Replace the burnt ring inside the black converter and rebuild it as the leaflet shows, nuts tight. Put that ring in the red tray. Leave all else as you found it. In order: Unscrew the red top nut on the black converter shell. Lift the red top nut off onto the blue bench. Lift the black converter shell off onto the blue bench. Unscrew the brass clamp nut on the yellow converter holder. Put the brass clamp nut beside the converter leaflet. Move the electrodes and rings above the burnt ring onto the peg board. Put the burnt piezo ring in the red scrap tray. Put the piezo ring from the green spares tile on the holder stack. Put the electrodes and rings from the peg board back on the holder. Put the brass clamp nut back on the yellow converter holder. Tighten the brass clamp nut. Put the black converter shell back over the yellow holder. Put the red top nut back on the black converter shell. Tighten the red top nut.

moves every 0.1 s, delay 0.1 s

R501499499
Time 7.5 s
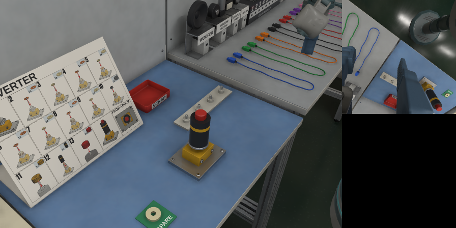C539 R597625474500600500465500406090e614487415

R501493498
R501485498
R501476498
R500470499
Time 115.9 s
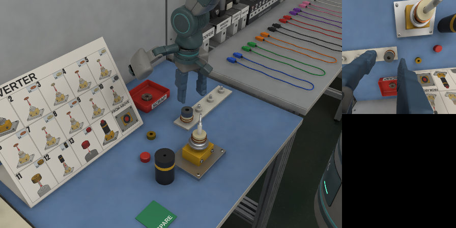C539 R505660459494600508410498456054e552519421

R496538511510507503500
R498533502
R500529499
R501524499
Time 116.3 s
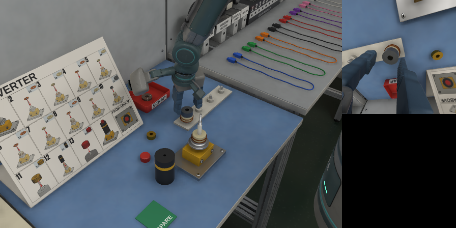C539 R504676463493598519407500464054e546531424

R501515499
R501505499
hold
hold
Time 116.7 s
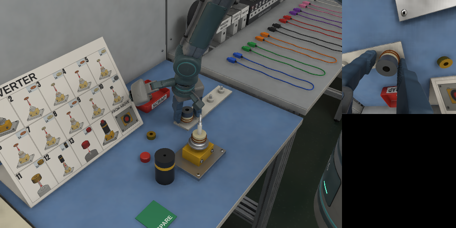C539 R504682463493598519407500464054e545534425

R500499499
R500499499500501500492
R502499499
R504499499
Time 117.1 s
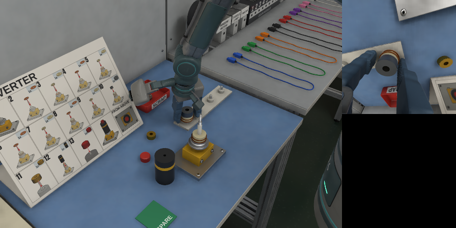C539 R504682463493598519406500465051e545534425

hold
hold
hold
R501498499500500500487
hold
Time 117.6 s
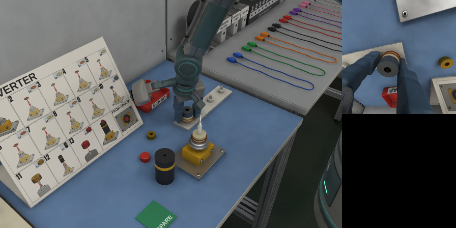C539 R505682463493598519406500465042e545534425

hold
hold
R501497499500500500492
R501494499
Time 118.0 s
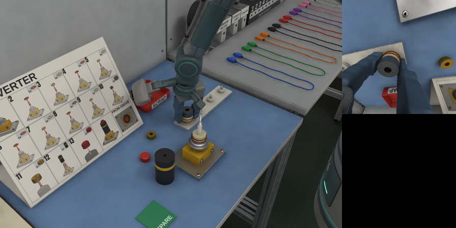C539 R505682463493598519406500465040e546534425

R501491499
R501489498
R501491498
R501494498
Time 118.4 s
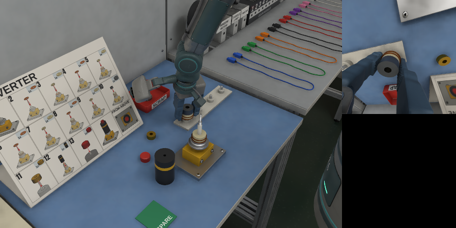C539 R505679463492598519406500465040e547531424

hold
hold
hold
R501489499
R501479498
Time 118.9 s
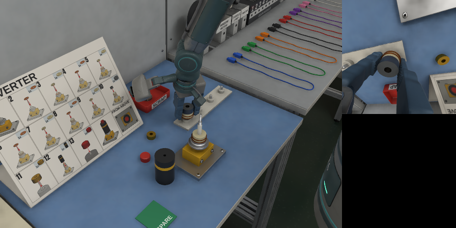C539 R505678463493598519406500465040e547530424

R502467493501502500500
R503460487500505500500
R504457480500506499500
R505460473500506499500
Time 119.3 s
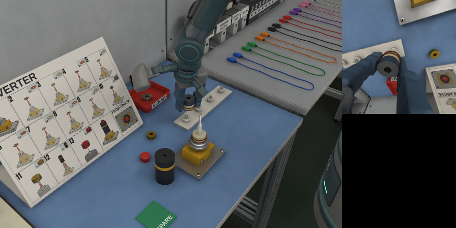C539 R505664460493598520405499469040e552517418

R506464468500507500500
R507466465500507500500
R507468464500506499500
R507471462500506499500
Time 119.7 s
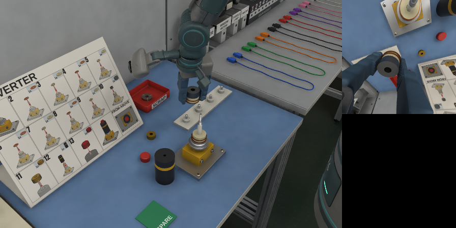C539 R508649447495598521402499479040e557504406

R507475459499506500500
R507480459499506500500
R506489467499505499500
R505499476500503499500
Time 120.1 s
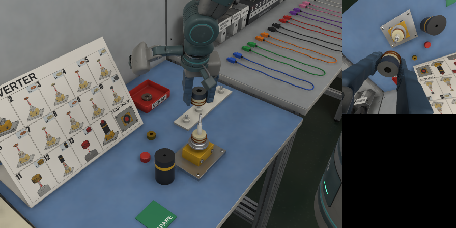C539 R511640430497598521401499488040e561496395

R503503487
R501502495500501500500
R502500499499501500500
hold
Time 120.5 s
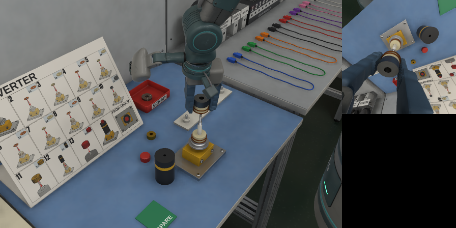C539 R511641425498598521400500490040e560496394

R501498500
hold
hold
R502500500
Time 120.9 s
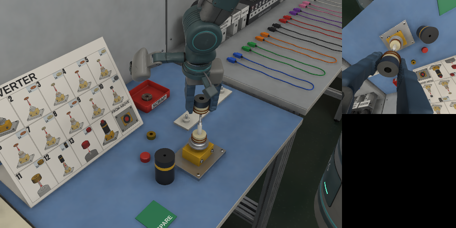C539 R511641426498598521400500490040e560496394

R502503500
R501508500
R501511500
R501512500
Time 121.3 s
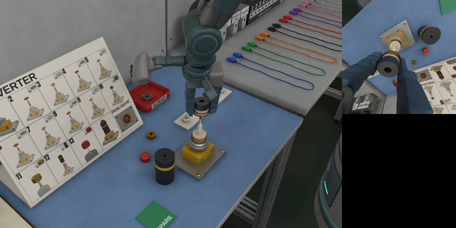C539 R511645426498598521400500490040e557499395

R501512499
R501512499
R501513499
R501513500
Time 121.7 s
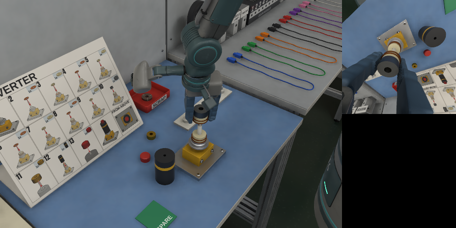C539 R512651426498598521400500490040e553503397

R501513500
R501512500
R501512499
R500513500
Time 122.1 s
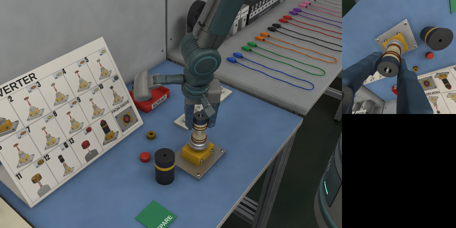C539 R512657426498598520400500490040e550507398

R500510500
R500506500
R500504500
R499503500
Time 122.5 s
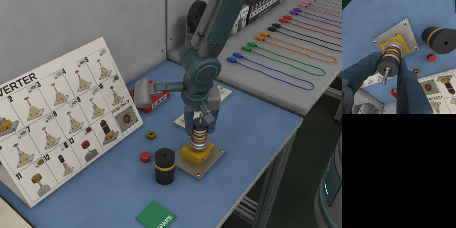C539 R512661426498598520400500490040e547510399

R499502500
R499501500
hold
hold
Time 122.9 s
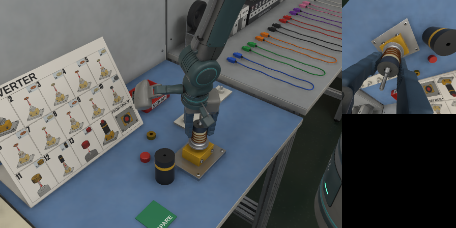C539 R512663426499598520400501490040e547511399

hold
R499498500500499501515
R499498500500499501514
hold
hold
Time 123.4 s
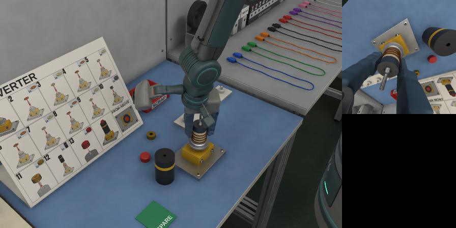C539 R511663426498598520401500490048e547511399

hold
hold
R501499499
R499498499
R499492499
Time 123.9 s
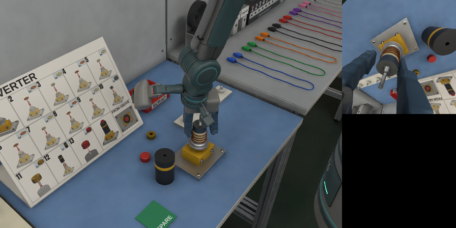C539 R511663426498598520401500490055e547511399

R500482499
R502472499
R502465499
R502463499
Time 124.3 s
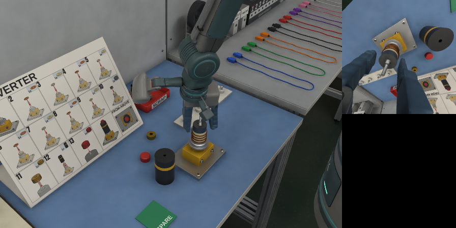C539 R511654426497598521401499489055e553503397

R501464499
R495471503499497499488
R484482509498492500500
R470498516496486500500
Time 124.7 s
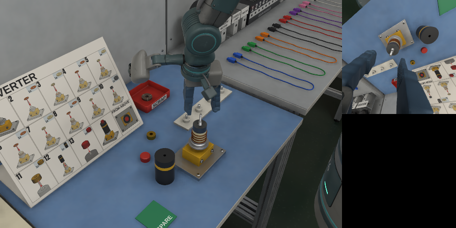C539 R509640427497598520401500486053e559497395

R459516522494480500500
R455530524493476500500
R458539523493474500500
R465547519493474499500
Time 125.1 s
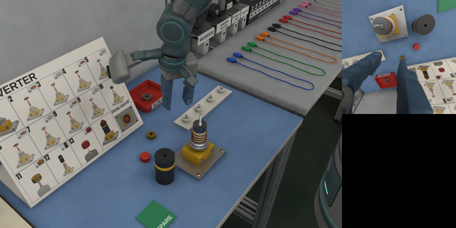C539 R491649436493599509410498457043e548513406

R472554514493474499500
R481554509494477499500
R491547504496481499500
R498532501497487500500
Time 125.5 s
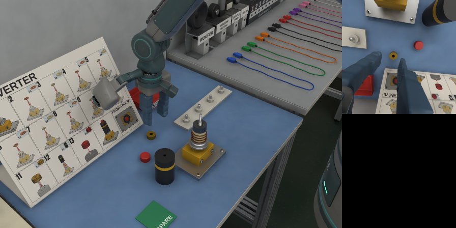C539 R480672442495600497431494428043e538537415

R501515500499494501500
R501503500
hold
hold
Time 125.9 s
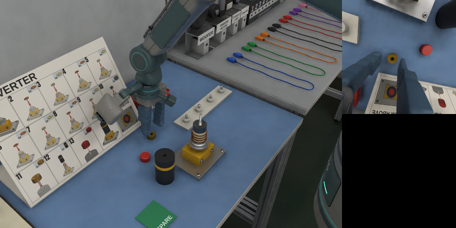C539 R480678442495600495437493422043e537540416

hold
R501505499
R502510499
R502514499
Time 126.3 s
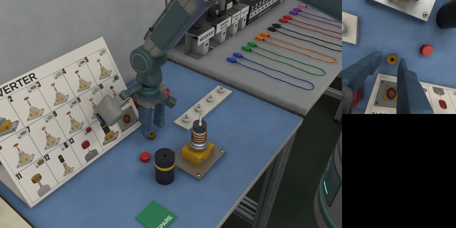C539 R480681442495600495437493423043e536542416

R501514500500500500500
R502509501
R502502501
R502498501
